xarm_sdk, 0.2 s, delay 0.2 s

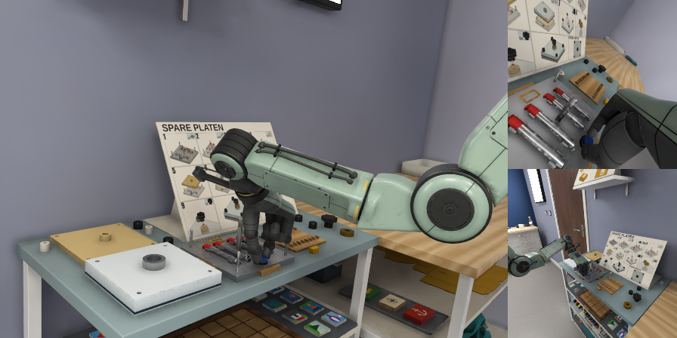R 604 96 35, 1 -6 -100, 18 -98 6, 4, tips 20 40 148, 21 72 150, 9 52 79, -14 50 71. Base. Camera -4 691 377, 73 -66 -19, -65 -75 9
arm.set_servo_cartesian([604.2, 96.4, 34.6, 176.8, 0.2, 10.3])
arm.set_gripper_position(27)
arm.move_thumb(19.6, 39.7, 148.0)
arm.move_index(21.1, 72.4, 149.9)
arm.move_middle(8.5, 52.5, 78.5)
arm.move_ring(-13.5, 49.6, 70.5)
base.move(0.0, 0.0, 0.0)

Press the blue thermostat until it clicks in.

arm.set_servo_cartesian([603.5, 96.6, 36.9, 176.8, 0.1, 10.3])
arm.set_gripper_position(32)
arm.move_thumb(19.4, 39.6, 148.3)
arm.move_index(21.0, 72.5, 150.3)
arm.move_middle(8.6, 52.4, 79.5)
